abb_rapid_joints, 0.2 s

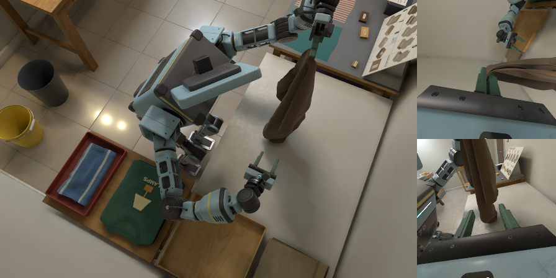R joints 118 57 -61 93 148 -66 124, 535 -176 310, -1 97 -25, 100 1 0, 54. L joints 146 23 -32 61 -68 88 -108, 520 115 616, 18 -95 -26, 1 27 -96, 3. Torso joints 296. Base. Camera 556 -629 1543, -21 31 -93, 88 47 -4
T_ROB_R: MoveAbsJ [117.5,56.6,-61.2,93.1,147.9,-66.2,124.2], vmax, fine, tool0;
T_ROB_R: g_MoveTo 54.2;
T_ROB_L: MoveAbsJ [146.2,23.1,-32.4,60.6,-68.1,87.8,-108.5], vmax, fine, tool0;
T_ROB_L: g_MoveTo 3.1;
Set_torso [296.2];
Set_base [0.0,0.0,0.0];

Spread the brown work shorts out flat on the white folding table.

T_ROB_L: MoveAbsJ [146.2,23.1,-32.4,60.7,-68.1,87.7,-108.5], vmax, fine, tool0;
T_ROB_L: g_MoveTo 0.0;
